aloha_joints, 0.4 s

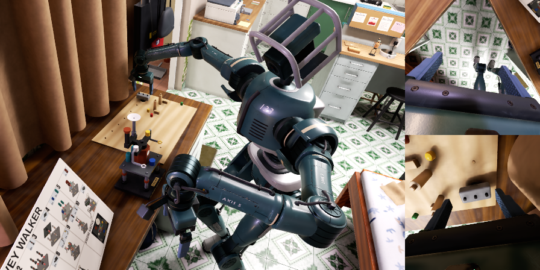R joints 94 81 -118 60 94 -71 -76, 345 -692 85, -10 -13 -99, 82 -58 0, 84. L joints 106 54 -94 89 99 -99 36, 496 310 292, 0 0 -100, 0 -100 0, 110. Torso joints 374. Base. Camera 672 685 930, -37 -69 -62, -92 37 15
[1.843, 0.934, -1.644, 1.550, 1.731, -1.720, 0.623, 1.00, 1.632, 1.418, -2.064, 1.046, 1.639, -1.245, -1.319, 0.77, 0.374, 0.000, 0.000, 0.000]

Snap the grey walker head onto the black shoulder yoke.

[1.843, 0.933, -1.644, 1.550, 1.731, -1.720, 0.623, 1.00, 1.584, 1.396, -2.067, 0.964, 1.685, -1.205, -1.382, 0.77, 0.374, 0.000, 0.000, 0.000]
